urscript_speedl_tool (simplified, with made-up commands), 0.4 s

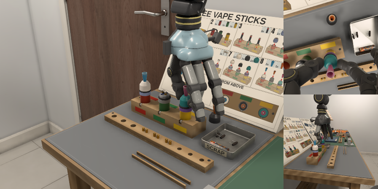R 103 346 741, 0 100 0, 44 0 -90, 26, tips 0 -26 176, 30 95 176, 0 23 178, -30 102 173. Camera 448, -1 42 91, 100 3 0

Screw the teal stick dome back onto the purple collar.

speedl(in_tool([0.002, -0.002, -0.001, 0.01, 0.00, 0.65]), a=5)
rq_move(236)
set_thumb([0.000, 0.000, 0.000])
set_index([0.000, 0.000, 0.000])
set_middle([0.000, 0.000, 0.000])
set_ring([0.000, -0.004, 0.002])
